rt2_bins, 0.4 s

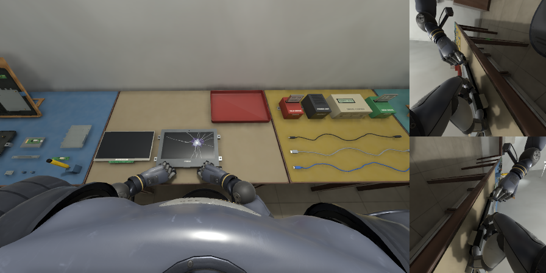R 289 -3 15, 70 7 -71, -10 100 0, 20, tips 17 22 106, 17 70 107, 6 44 72, -10 40 64, -21 39 58. L 269 205 17, 71 7 -70, -10 100 1, 20, tips 16 -23 107, 17 -71 107, 6 -44 71, -10 -40 64, -21 -39 58. Base. Head 5 62. Camera 114 6 649, 47 4 -88, 9 -100 0

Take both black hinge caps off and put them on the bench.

0 128 128 137 128 128 128 244 129 134 124 129 123 124 128 128 124 128 128 126 128 128 126 128 128 137 128 128 128 243 128 126 125 128 131 125 128 128 124 128 128 124 129 128 126 128 128 128 128 128
